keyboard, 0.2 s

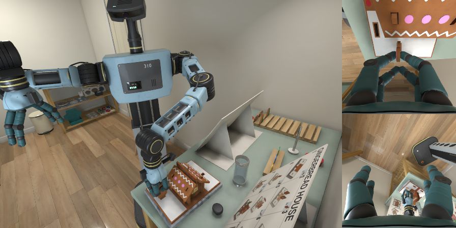R -437 243 440, 0 100 0, 27 0 96, 112, tips 19 -66 131, 19 66 131, -19 66 131, -19 -66 131. L -93 517 413, -2 100 3, 60 3 -80, 2, tips 19 8 131, 19 -10 132, -19 -5 130, -19 7 130. Base. Camera 606, -4 45 89, 100 8 0

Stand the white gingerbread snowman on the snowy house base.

L> f1 x2
